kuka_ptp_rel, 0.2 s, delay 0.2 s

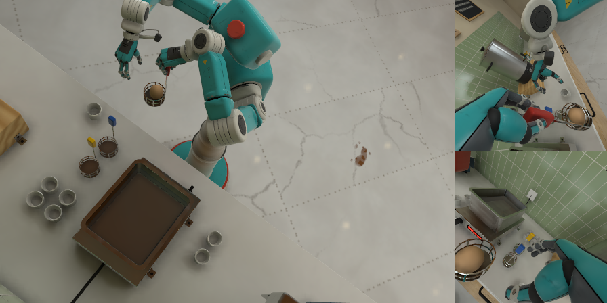R joints 102 36 -71 96 -76 73 -159, 346 -17 318, -23 21 -95, 68 73 0, 50, tips 10 1 82, 16 61 83, 5 61 83, -6 27 43, -14 26 39. L joints 143 35 -83 113 106 -90 69, 263 34 411, 4 -1 -100, -97 24 -4, 9, tips 10 -20 82, 13 -40 83, 3 -40 83, -8 -33 80, -18 -34 73. Torso joints 438. Camera 414 584 1295, -28 -31 -91, -96 18 23

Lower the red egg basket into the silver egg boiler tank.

R: PTP_REL {A1 0.13, A2 -0.07, A3 0.06, A4 -0.16, A5 0.09, A6 0.13, A7 -0.03}
R: GRIP(50.4)
L: PTP_REL {A1 -0.60, A2 8.84, A3 -1.00, A4 -0.96, A5 -1.54, A6 -1.99, A7 -8.80}
L: GRIP(0.0)
SET_torso({t1 -0.9})
